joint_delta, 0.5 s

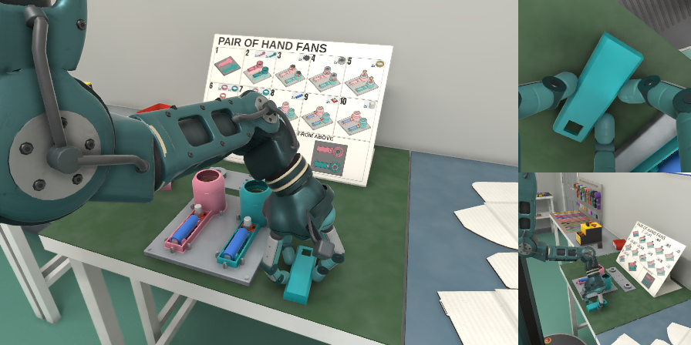R joints -14 -19 98 -41 -72 -95, 286 -19 15, 0 0 -100, -49 87 0, 35, tips 0 -34 152, 19 11 149, -19 11 149. Torso joints 808. Base. Camera -22 -266 422, 59 62 -51, 72 -69 0

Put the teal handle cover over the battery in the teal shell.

R480496532504462496483t500519493i487492493m513492493 B500500500
